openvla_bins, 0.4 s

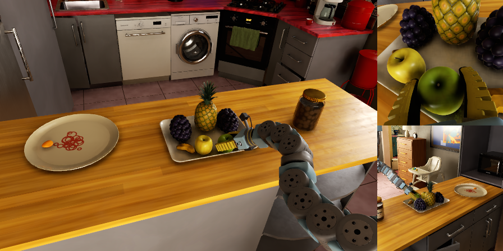R 143 67 1093, -67 16 73, 60 -45 65, 68. Base. Camera 738, 4 -80 -60

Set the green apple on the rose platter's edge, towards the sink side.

132 96 101 128 128 128 144 128 128 128
